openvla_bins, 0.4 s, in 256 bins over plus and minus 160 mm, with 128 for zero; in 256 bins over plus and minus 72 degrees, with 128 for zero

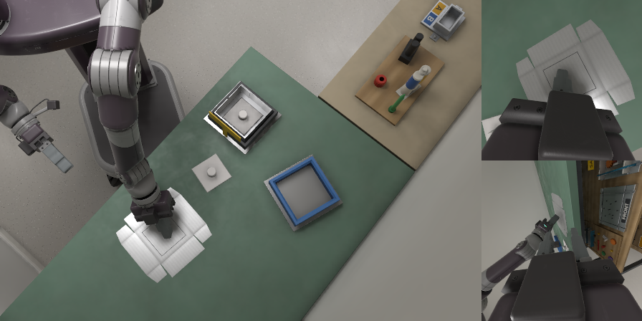R -446 15 1271, 67 73 15, -26 4 97, 36. L -190 184 1288, 27 74 61, -96 17 21, 0. Base. Camera 1314, 2 -26 -96

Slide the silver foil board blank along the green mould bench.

128 128 128 128 128 128 98 93 110 132 131 126 128 0 128 128 128
